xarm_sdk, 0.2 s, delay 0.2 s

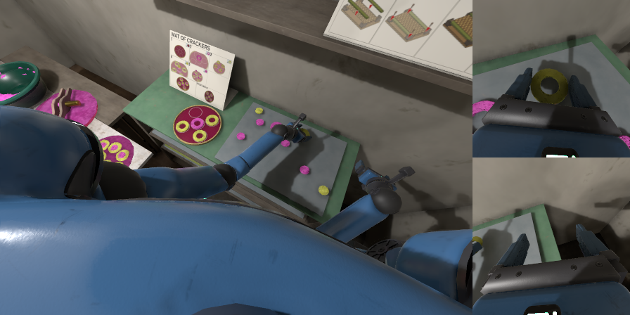R 443 -460 159, 73 -34 -59, -43 -91 0, 94. L 635 -208 66, 56 -63 -55, -75 -66 0, 72. Camera 89 15 772, 41 11 -91, 25 -97 0
right.set_servo_cartesian([442.6, -460.3, 159.3, 180.0, -53.9, -25.2])
right.set_gripper_position(850)
left.set_servo_cartesian([635.1, -207.5, 65.6, -179.5, -56.8, -49.0])
left.set_gripper_position(652)

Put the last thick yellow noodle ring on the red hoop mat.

right.set_servo_cartesian([442.4, -460.1, 159.5, 180.0, -53.9, -25.1])
left.set_servo_cartesian([634.4, -159.7, 66.7, -179.9, -57.2, -44.0])
left.set_gripper_position(651)
